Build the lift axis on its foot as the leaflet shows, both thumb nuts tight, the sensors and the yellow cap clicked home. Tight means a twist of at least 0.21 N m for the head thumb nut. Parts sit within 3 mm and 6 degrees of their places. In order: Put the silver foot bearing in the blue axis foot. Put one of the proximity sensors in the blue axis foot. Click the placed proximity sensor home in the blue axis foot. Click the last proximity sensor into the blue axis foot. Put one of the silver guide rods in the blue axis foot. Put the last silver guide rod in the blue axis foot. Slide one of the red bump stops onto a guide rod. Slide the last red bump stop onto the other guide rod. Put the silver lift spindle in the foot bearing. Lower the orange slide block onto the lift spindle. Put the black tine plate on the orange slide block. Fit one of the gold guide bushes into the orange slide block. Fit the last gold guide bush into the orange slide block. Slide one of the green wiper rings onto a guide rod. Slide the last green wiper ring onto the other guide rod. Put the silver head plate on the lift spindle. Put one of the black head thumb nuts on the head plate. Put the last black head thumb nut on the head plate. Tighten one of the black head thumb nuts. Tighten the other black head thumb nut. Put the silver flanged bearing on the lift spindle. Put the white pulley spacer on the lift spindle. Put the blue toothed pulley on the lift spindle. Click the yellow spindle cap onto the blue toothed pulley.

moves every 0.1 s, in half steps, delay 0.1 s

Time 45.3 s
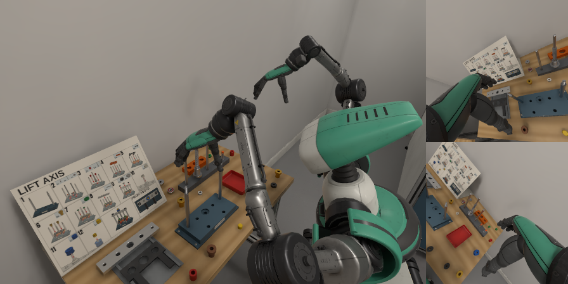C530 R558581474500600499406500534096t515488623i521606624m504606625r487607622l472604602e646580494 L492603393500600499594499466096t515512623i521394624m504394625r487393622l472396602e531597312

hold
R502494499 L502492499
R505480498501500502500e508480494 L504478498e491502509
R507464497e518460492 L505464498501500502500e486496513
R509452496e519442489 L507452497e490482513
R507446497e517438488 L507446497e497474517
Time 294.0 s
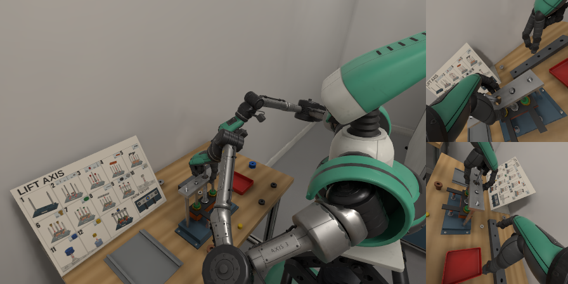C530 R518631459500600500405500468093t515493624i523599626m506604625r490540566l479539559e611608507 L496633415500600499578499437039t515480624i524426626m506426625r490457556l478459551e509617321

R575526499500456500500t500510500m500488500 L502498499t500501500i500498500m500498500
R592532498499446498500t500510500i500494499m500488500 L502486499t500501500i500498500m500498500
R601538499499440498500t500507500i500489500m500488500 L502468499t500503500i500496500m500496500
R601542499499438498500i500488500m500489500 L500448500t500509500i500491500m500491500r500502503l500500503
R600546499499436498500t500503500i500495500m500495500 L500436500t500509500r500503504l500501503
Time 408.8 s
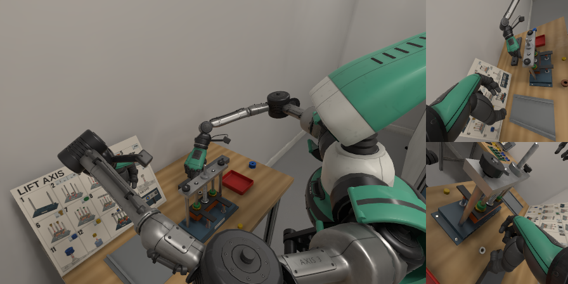C530 R488663444501600500467500406029t516517607i516577607m506544574r490540566l479539559e570595489 L446607367499600500500500400040t515480624i524426625m507425625r490460566l479461559e507572291

R501550504502478500500
R500534500
R500516500
hold
hold
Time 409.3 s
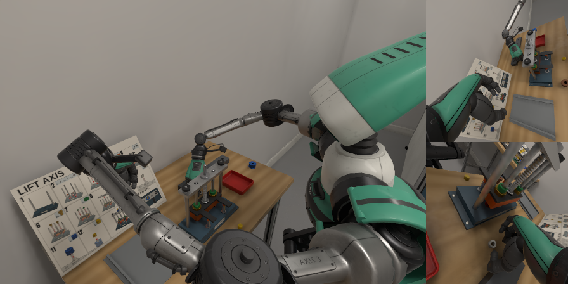C530 R488676446500600500484501401029t516517607i516577607m506544574r490540566l479539559e565602486 L446607367499600500500500400040t515480624i524426625m507425625r490460566l479461559e507572291

hold
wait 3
R500512500498498500500t501505500i501495500
R498524502t501511500i501489500
R498528500t501512500i501488500
R500524500i501488500
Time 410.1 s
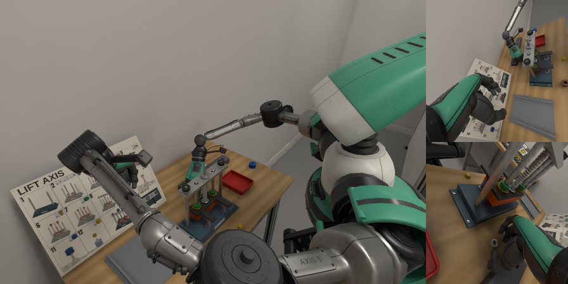C530 R488678446500600500485500401022t516521607i517572608m506544574r490540566l479539559e565603485 L446607367499600500500500400040t515480624i524426625m507425625r490460566l479461559e507572291

R502516500t501504499i501490500
Rt501502500i501495500
Rt500499500i500500499
Rt499497499i500498498m500500499r500500499l500500499
Rt500501498i501495497m500500497r500500497l500500497
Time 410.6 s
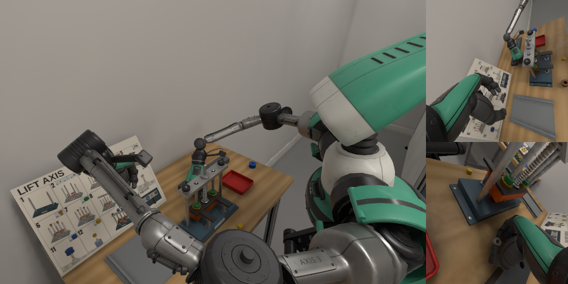C530 R487682446500600500485500401008t518529607i518561608m506543574r490540566l479539559e564605484 L446607367499600500500500400040t515480624i524426625m507425625r490460566l479461559e507572291

Rt500503497i501493497l501500497
Ri501496498m500500497r500500497
Rt500506498i501493498m500500497r500500497l501501498
Ri501492498m500500497l500500498
Rm500500497r500500497l500500498
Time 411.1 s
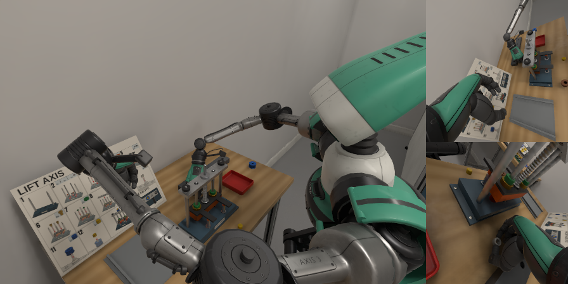C530 R488682446500600500485500401007t518529605i518560607m506543570r490540562l479540556e564605484 L446607367499600500500500400040t515480624i524426625m507425625r490460566l479461559e507572291

Rt500504498i502491496m500500497l500500498
Ri502490495m500500497r500501497l500501498
R500498500
R500482500m500501498r500501498l500501498e501486504
R500462498e503476507
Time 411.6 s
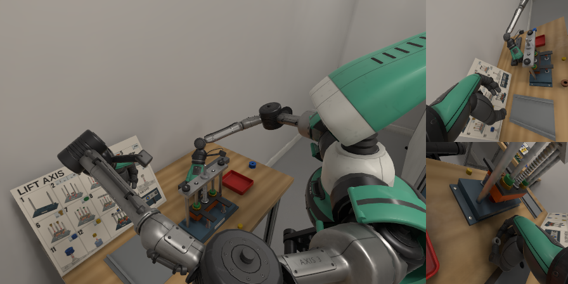C530 R488682446500600500485500401006t518531607i518560609m506544565r490541558l479540553e564605484 L446607367500600500500500400040t515480624i524426625m507425625r490460566l479461559e507572291

R499442496
R503428495t499503497m500501499r499501499l500501499
R503404493
R504382489e517454513
R506370487e516448511
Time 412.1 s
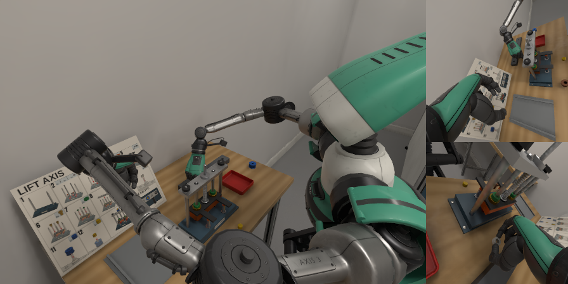C530 R488665445500600500485500401007t518531606i518560609m506545563r490542556l478542551e567597487 L446607367500600500500500400040t515480624i524426625m507425625r490460566l479461559e507572291

R507366482e511452506
R509368472e509456502
R512374455e502456498
R514390432e495458493
R516404414500502500500
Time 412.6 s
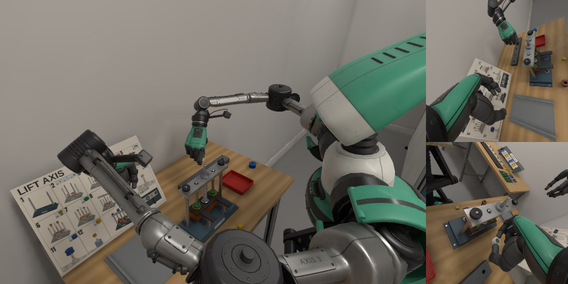C530 R490630438500600500485500401007t518531606i518560609m506545563r490542556l478542551e570585489 L446607367500600500500500400040t515480624i524426625m507425625r490460566l479461559e507572291

R517424407
R514440414
R512460433
R510476453
R504502477
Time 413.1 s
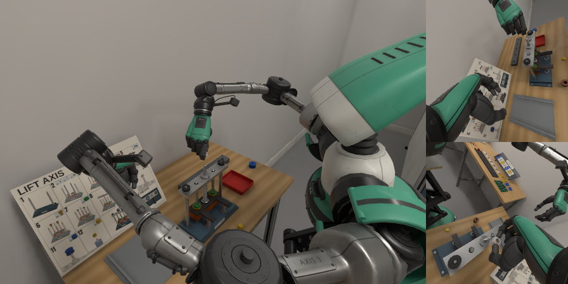C530 R494611416500600501484501401007t518531606i518560609m506545563r490542556l478542551e564577485 L446607367500600500500500400040t515480624i524426625m507425625r490460566l479461559e507572291

R501520494e500500500
R500518500
R500506500498500500500
hold
hold
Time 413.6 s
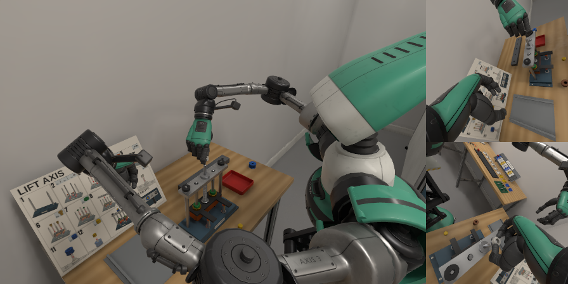C530 R495613413500600500484500401007t518531606i518560609m506545563r490542556l478542551e564576484 L446607367499600500500500400040t515480624i524426625m507425625r490460566l479461559e507572291

Rt498503498i502489494r500501499
hold
hold
R498510502
R498522502
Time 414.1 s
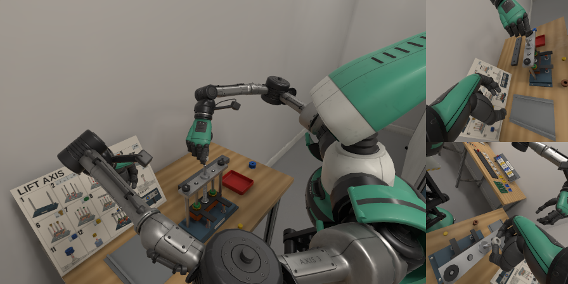C530 R495613413500600500484500401007t518531607i518560609m506545563r490543556l478542551e564576484 L446607367500600500500500400040t515480624i524426625m507425625r490460566l479461559e507572291

R498526502
R500522502
R500518500
R500512500
R500506500
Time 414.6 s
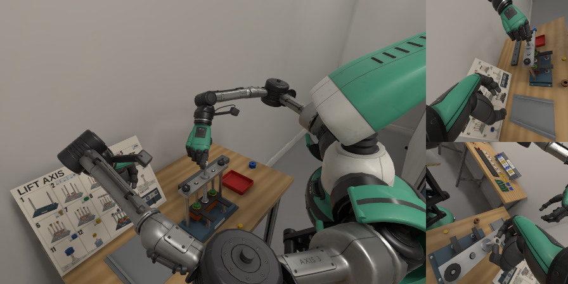C530 R494619414500600500484500401007t517531607i518560609m506545563r490543556l478542551e564579485 L446607367500600500500500400040t515480624i524426625m507425625r490460566l479461559e507572291

hold
hold
hold
R502510500
R502522500
R500530500
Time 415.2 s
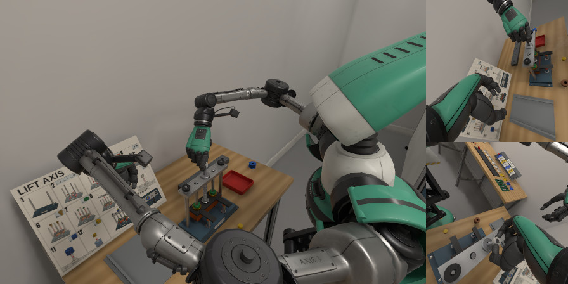C530 R494621414500600500484500401007t517531607i518560609m506545563r490543556l478542551e564580485 L446607367499600500500500400040t515480624i524426625m507425625r490460566l479461559e507572291

R500530500
R500528500502498500500
R500522500
R500512500500500500500
R500504500
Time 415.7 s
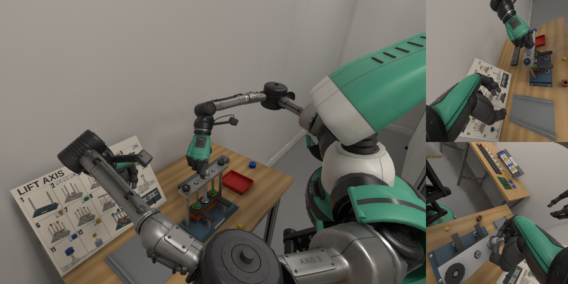C530 R494628414500600501485501401007t517531607i518560609m506545563r490543556l478542551e563583485 L446607367499600500500500400040t515480624i524426625m507425625r490460566l479461559e507572291

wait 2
R500498500t499501499i501494497
R500496500t500499500i500499500
R500484500i500501500e502488500
R500472500t500498500i500502500e500484498
R502458500t500498500i500502500e500484498
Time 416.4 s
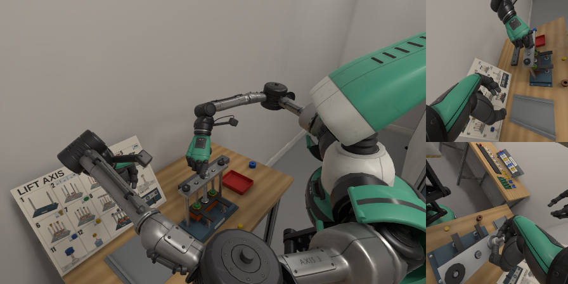C530 R494628414500600500484500401009t518529607i518561609m506545563r490543556l478542551e564582485 L446607367500600500500500400040t515480624i524426625m507425625r490460566l479461559e507572291

R502450500t500497500i500503499e502480498
R500454500t499493501i499509499m500499504r500499504l500499503
R502468500t499495500i499508499m500498507
R502486500t499498499m500498507r500498507l501498506
Ri500501500m500500506l500499503
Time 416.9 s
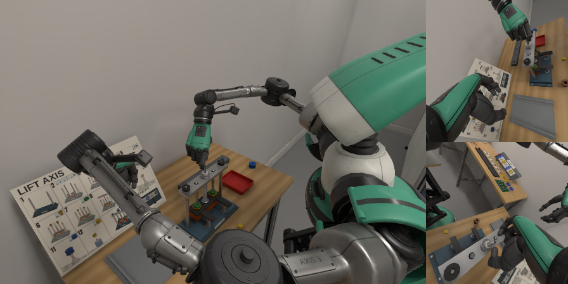C530 R494617414500600500485500401019t517523608i517570608m506544567r490542559l478541553e564578484 L446607367499600500500500400040t515480624i524426625m507425625r490460566l479461559e507572291

Rm500500504r500500503l500500503
Rm500500503r500500502l500500502
R502498502t500497500i499503500m500500502r500500502
R516498511t499492501i498508500r500500502
R533496524t499492502i499508501r500500502l501500501
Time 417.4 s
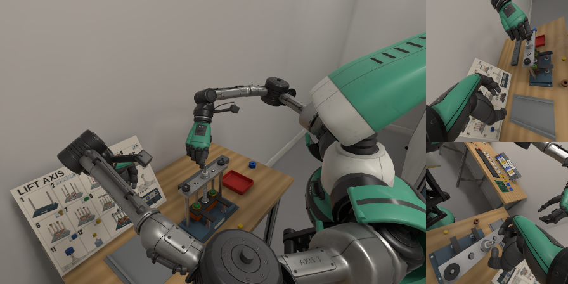C530 R494616414500600500485500401019t516523606i517571608m506543574r490541564l478540558e564578484 L446607367500600500500500400040t515480624i524426625m507425625r490460566l479461559e507572291

R556500549
R574508570
R581524587500504500500l500499501
R578538593500510498500
R569554597500520498500
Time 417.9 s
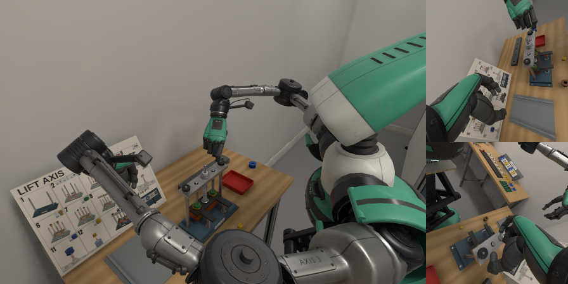C530 R510618428499600500483500401031t516515608i516579609m506544574r490541566l479540559e582582493 L446607367500600500500500400040t515480624i524426625m507425625r490460566l479461559e507572291

R561564596500528498500
R556570595502530498500
R554572594502532498500
R552574594502532500500
R552576592500532500500e590516479
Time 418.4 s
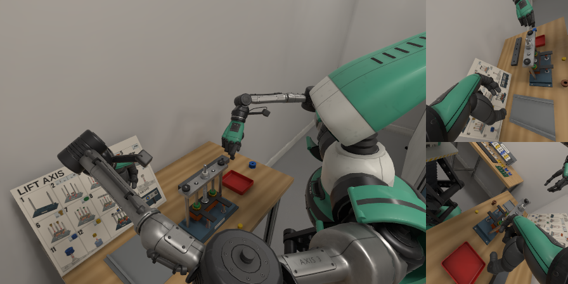C530 R526635454500600500460500409031t516515608i516579609m506544574r490541566l478539560e614590496 L446607367500600500500500400040t515480624i524426625m507425625r490460566l479461559e507572291

R550576592500532500500e577514477
R552576592502532500500e569512475
R554572592502530500500e558506475
R555572589500530500500e549504477
R552566584502528500500e535502481
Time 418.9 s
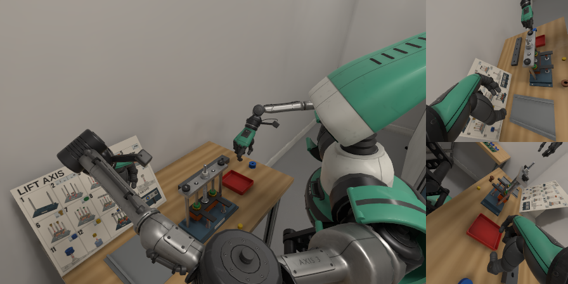C530 R540656479500600500434500424031t516515608i516579609m506544574r490541566l478539560e634593489 L446606367499600500500500400040t515480624i524426625m507425625r490460566l479461559e507572291

R547556575502526500500e528500485
R537542556502520500500e520502488
R528530540502514500500
R514526520
R505524507500504500500
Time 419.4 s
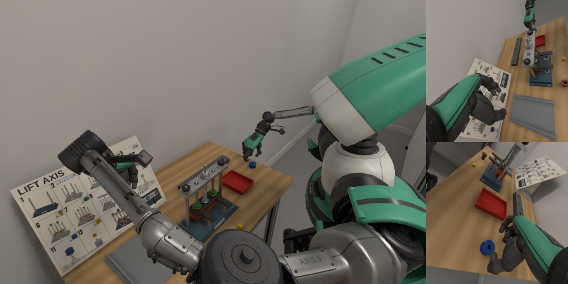C530 R551670496500600500420500440031t516515608i516579609m506544574r490541566l478539560e641594485 L446607367500600500500500400040t515480624i524426625m507425625r490460566l479461559e507572291

R500516500
R500504500
hold
hold
hold
hold
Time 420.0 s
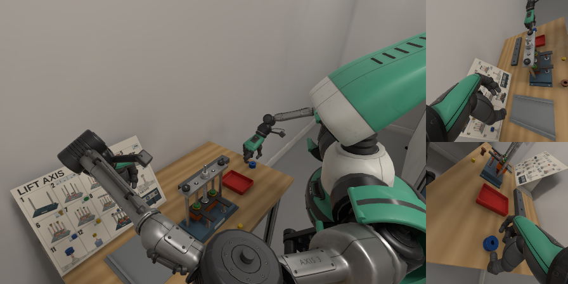C530 R551673497500600500419500441031t516515608i516579609m506544574r490541566l478539560e641594485 L446607367499600500500500400040t515480624i524426625m507425625r490460566l479461559e507572291

hold
R502510498
R502522498
R502526498
R500522500
R500514500
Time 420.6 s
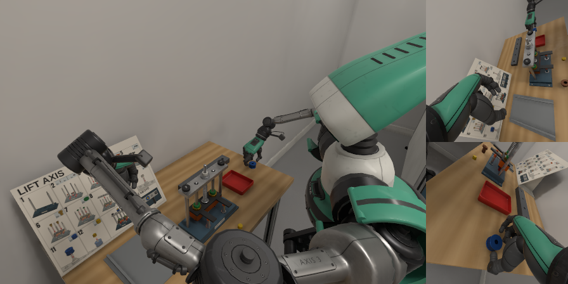C530 R552678497500600500419500441031t516515608i516579609m506544574r490541566l478539560e640594486 L446607367499600500500500400040t515480624i524426625m507425625r490460566l479461559e507572291

hold
hold
hold
Rt501505498i501495499
Rt501511498i501489499
Rt501511498i501489499
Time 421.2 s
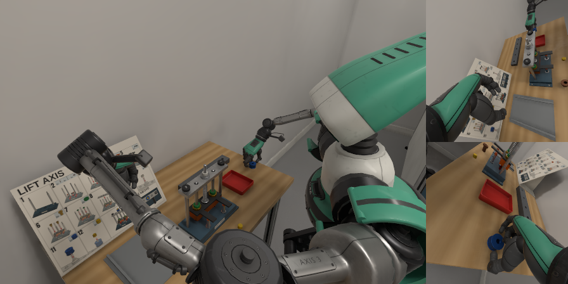C530 R552679497500600500419500442027t516517607i516576608m506544574r490541566l478539560e639594486 L446607367499600500500500400040t515480624i524426625m507425625r490460566l479461559e507572291

Rt501509499i500494499
Rt500498500i500498499
Rt500500499i501495498m500500498r500500498l501500498
Rt500504498i502491496m500500497r500500497
Rt500507498m500500497l501501497
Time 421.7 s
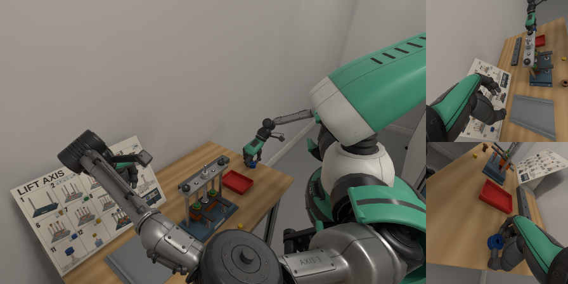C530 R552679497500600500419500442020t517522607i517569607m506544573r490541565l479539559e639594486 L446607367499600500500500400040t515480624i524426625m507425625r490460566l479461559e507572291

Rt500509497i501490497m500500497r500500497
Rt501510497i501490497m500500497r500500497l501500498
Rt501509497m500500497r500500497l500500498
Rm500500497r500500497l500500498
hold
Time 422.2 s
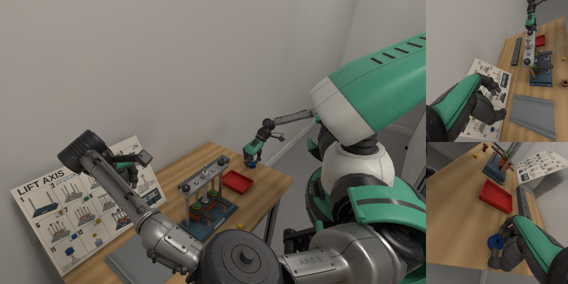C530 R552679497500600500419500442018t517523606i517569608m506544568r490540561l479540555e639594486 L446607367499600500500500400040t515480624i524426625m507425625r490460566l479461559e507572291

R500488500m500500497r500501497l500501498
R500470500
R499460496i502489496m500500497r500501498l500501498
R494458491
R483454475m500501498r500501498l500501499
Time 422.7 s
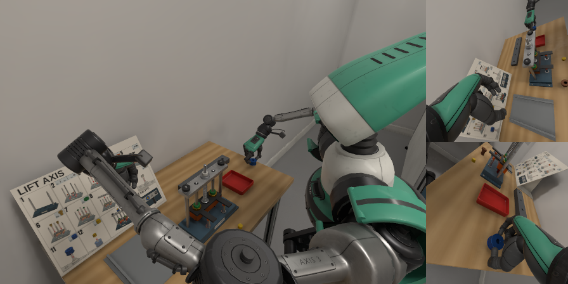C530 R551673496500600500419500442018t517523607i517569608m506544564r490541557l478541552e641593485 L446607367499600500500500400040t515480624i524426625m507425625r490460566l479461559e507572291

R466444451
R452432430e496500503
R443422415
R440416409
R440416407
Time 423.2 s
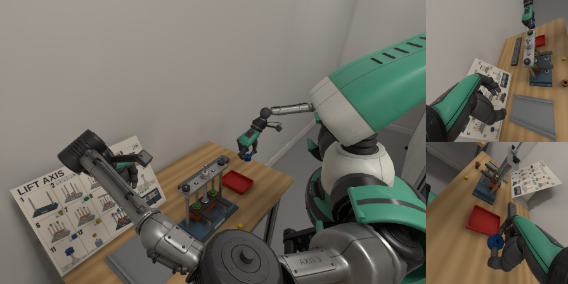C530 R540655480500600500419500441018t517523607i517569608m506545563r490542556l478542551e640592486 L446607367499600500500500400040t515480624i524426625m507425625r490460566l479461559e507572291

R438418408
R438418408
R438420406
R435422404
R435424404
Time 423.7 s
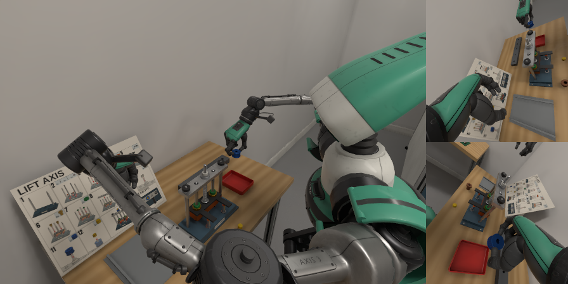C530 R524634455501600500419501441018t517523607i517569608m506545563r490542556l478542551e625590493 L446607367499600500500500400040t515480624i524426625m507425625r490460566l479461559e507572291

R433426405
R433430403498502502500e376470503
R431432401e376462491
R433436405e380458478
R438444410e391464470
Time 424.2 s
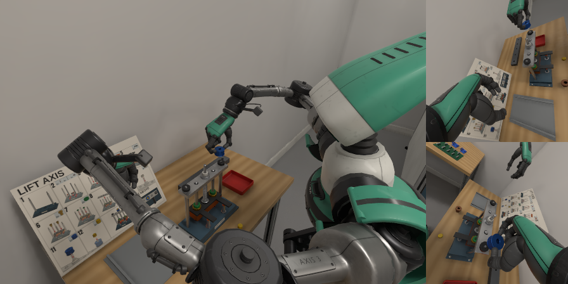C530 R506615429501600500419501441018t517523607i517569608m506545563r490542556l478542551e593584496 L446607367499600500500500400040t515480624i524426625m507425625r490460566l479461559e507572291

R448454426e410470466
R461468446e438476471
R478488468
R492512487
R498520498
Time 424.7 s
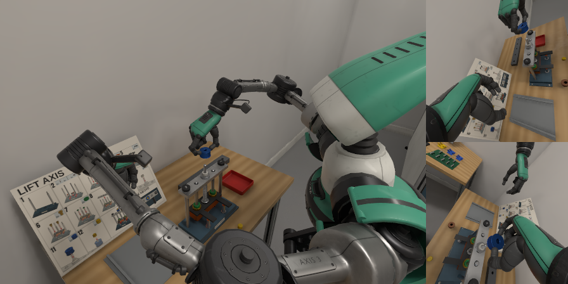C530 R495607414501600500419501441018t517523607i517569608m506545563r490542556l478542551e571576488 L446607367499600500500500400040t515480624i524426625m507425625r490460566l479461559e507571291

R500512502
hold
hold
hold
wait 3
R500512500502500500500
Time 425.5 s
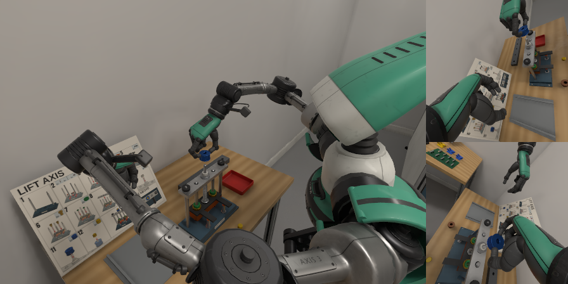C530 R495609414500600500419500441018t517523607i517569608m506545563r490542556l478542551e571578489 L446607367499600500500500400040t515480624i524426625m507425625r490460566l479461559e507571291

R500526500
R502530500
R500528502
R500522502
R500514500
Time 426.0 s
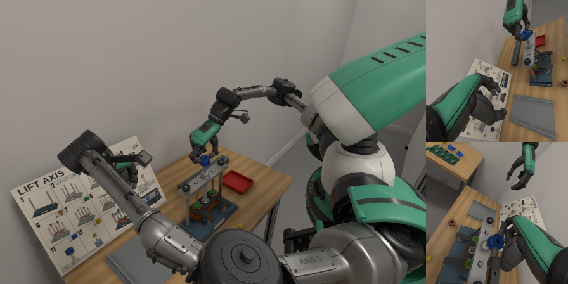C530 R495615414501600501419501441018t517523607i517569608m506545563r490542556l478542551e571580489 L446607367500600500500500400040t515480624i524426625m507425625r490460566l479461559e507571291

hold
hold
hold
R502512500
R500524500
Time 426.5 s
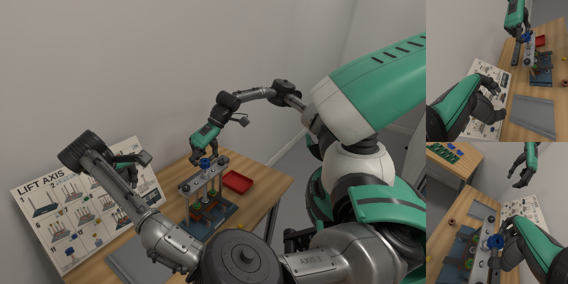C530 R495617414500600501419501441018t517523607i517569608m506545563r490542556l478542551e572580489 L446607367499600500500500400040t515480624i524426625m507425625r490460566l479461559e507571291

R500530500
R500526500
R502516500
hold
hold
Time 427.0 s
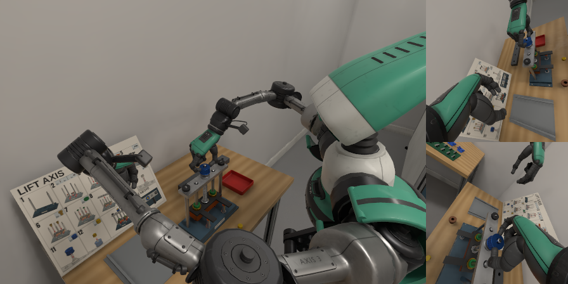C530 R495623414501600501419501441018t517523607i517569608m506545563r490542556l478542551e572583490 L446607367500600500500500400040t515480624i524426625m507425625r490460566l479461559e507571291

hold
Lt500501501i500498501m500501500
R500498500 Lt499508502i498491502m499509497
Lt500519501i496480501m498524479
Rt499508497i502489495r499501500 Lt500526499i495474499m499529459
